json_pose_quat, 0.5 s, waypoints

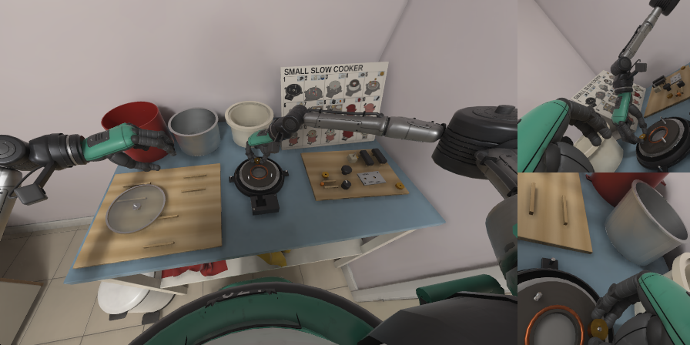R 523 -80 49, 0 -2 -100, 57 82 -1, 17, tips 15 32 124, 25 64 125, 6 64 125, -10 40 58, -21 41 53. L 426 175 197, 20 -55 -81, -27 77 -58, 46, tips 15 -16 125, 24 -77 125, 6 -77 125, -10 -40 66, -21 -39 60. Base. Head -9 48. Camera 102 -12 513, 61 -10 -79, -16 -99 1
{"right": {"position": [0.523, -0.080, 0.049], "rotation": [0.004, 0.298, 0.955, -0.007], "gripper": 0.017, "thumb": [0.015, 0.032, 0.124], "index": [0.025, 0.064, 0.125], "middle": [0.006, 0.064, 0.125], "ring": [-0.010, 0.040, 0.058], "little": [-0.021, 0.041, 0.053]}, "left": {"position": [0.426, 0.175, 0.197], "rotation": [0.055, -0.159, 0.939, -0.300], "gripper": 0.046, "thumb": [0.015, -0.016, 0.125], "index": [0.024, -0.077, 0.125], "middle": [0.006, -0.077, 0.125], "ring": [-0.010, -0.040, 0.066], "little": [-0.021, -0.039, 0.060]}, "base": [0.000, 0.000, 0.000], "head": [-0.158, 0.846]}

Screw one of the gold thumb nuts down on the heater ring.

{"right": {"position": [0.521, -0.080, 0.049], "rotation": [0.005, 0.662, 0.750, -0.004], "gripper": 0.002, "thumb": [0.016, 0.046, 0.120], "index": [0.023, 0.056, 0.123], "middle": [0.006, 0.056, 0.123], "ring": [-0.010, 0.041, 0.057], "little": [-0.021, 0.042, 0.050]}, "left": {"rotation": [0.055, -0.160, 0.939, -0.300], "middle": [0.006, -0.076, 0.125]}}
